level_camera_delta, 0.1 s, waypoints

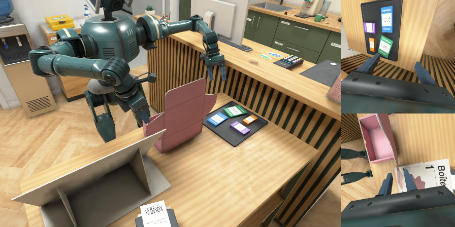R -85 479 579, 29 94 20, 59 -1 -81, 31. L 263 576 1030, 24 90 -36, -44 43 79, 95. Base. Camera 728, 1 62 78, 100 -2 0

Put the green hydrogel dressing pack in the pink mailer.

R500500500 L489493481501503500500 B500500500
